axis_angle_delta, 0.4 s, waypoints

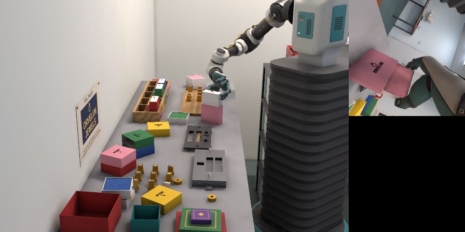R 405 -208 132, 91 32 -26, -34 94 -1, 80, tips 15 1 124, 24 96 126, 6 95 125, -10 43 56, -22 42 51. Base. Camera 1688 1305 738, -54 -77 -34, -82 58 0

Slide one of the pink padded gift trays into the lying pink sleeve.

position: -0.1 0.0 -2.4; rotation: -0.88 0.37 0.30 0.2; gripper: 6.5; thumb: 0.0 0.7 0.0; index: 0.0 -0.4 0.1; middle: 0.0 -0.4 0.0; ring: 0.0 0.0 0.0; little: 0.1 -0.1 0.1
base: 0.0 0.0 0.0
